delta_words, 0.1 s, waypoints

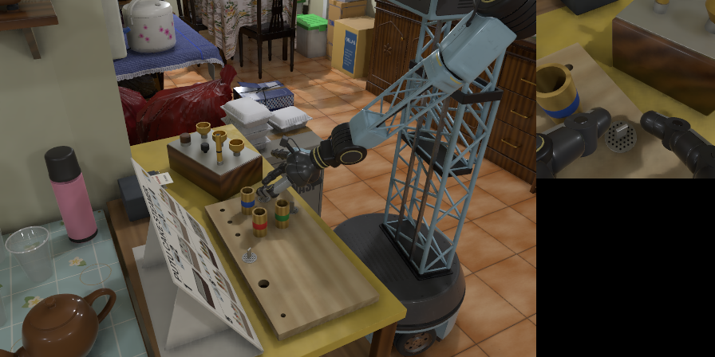R -10 725 1065, -76 61 24, 28 -3 96, 27, tips 0 -26 176, 30 125 157, 0 24 178, -30 123 158. Camera 1595, 0 55 83, 100 1 0

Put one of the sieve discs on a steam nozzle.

R down 3 away 1 tipaway 1 ccw 5 open 1t500500500i500500500m500500499r500502499
